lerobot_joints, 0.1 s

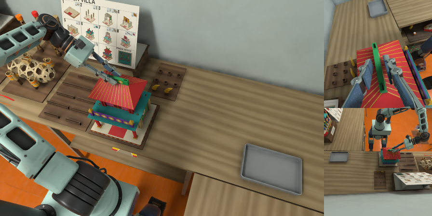R joints -81 57 -69 91 6 80 104, 450 129 1086, 0 -74 -67, -100 0 0, 28. Torso joints 396. Base. Camera -15 -245 1745, 50 19 -85, 31 -95 -3
{"j1.pos": -80.6, "j2.pos": 56.6, "j3.pos": -69.4, "j4.pos": 90.5, "j5.pos": 6.2, "j6.pos": 79.9, "j7.pos": 104.4, "grip.pos": 20, "t1.pos": 396.5, "forward.pos": 0.0, "left.pos": 0.0, "turn_left.pos": 0.0}

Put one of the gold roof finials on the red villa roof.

{"j1.pos": -80.8, "j2.pos": 55.8, "j3.pos": -70.0, "j4.pos": 90.1, "j5.pos": 5.5, "j6.pos": 80.8, "j7.pos": 104.0, "grip.pos": 20, "t1.pos": 396.5, "forward.pos": -0.1, "left.pos": 0.0, "turn_left.pos": 0.0}
